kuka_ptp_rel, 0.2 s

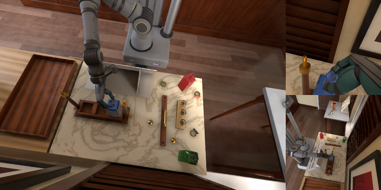R joints 91 54 82 115 131 -23 -147, 514 -82 200, 13 51 -85, 97 -24 0, 18, tips 13 22 105, 17 52 105, 3 53 106. Torso joints 574. Base. Camera 705 44 802, -39 2 -92, -13 99 8

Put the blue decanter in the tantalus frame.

PTP_REL {A1 -0.49, A2 0.03, A3 -0.90, A4 0.26, A5 -0.54, A6 0.86, A7 0.33}
GRIP(3.9)
